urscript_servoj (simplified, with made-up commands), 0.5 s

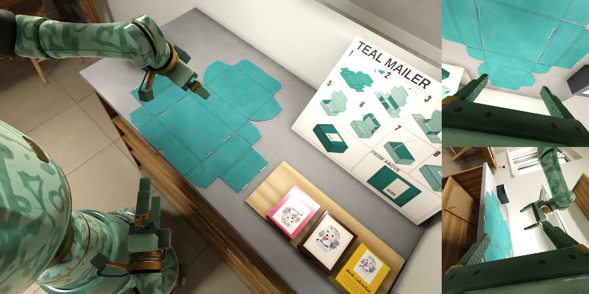R joints -17 43 -50 96 11 45 71, 240 -123 130, 67 74 0, 0 0 100, 110. L joints 36 9 -57 87 40 -99 86, 497 36 164, 50 0 -87, 0 100 -1, 110. Torso joints 525. Base. Camera 205 -338 675, 37 31 -88, 70 -71 4
right: servoj([-0.2921, 0.7589, -0.8767, 1.6830, 0.1899, 0.7821, 1.2425])
right: rq_move(0)
left: servoj([0.6312, 0.1576, -0.9910, 1.5261, 0.6985, -1.7355, 1.5081])
left: rq_move(0)
set_torso([0.525])
set_base([0.000, 0.000, 0.0000])

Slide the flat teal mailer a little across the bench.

right: servoj([-0.2896, 0.7777, -0.8833, 1.7139, 0.2168, 0.7798, 1.2122])
left: servoj([0.5808, 0.1238, -0.9059, 1.5647, 0.6508, -1.7841, 1.4605])
set_torso([0.474])
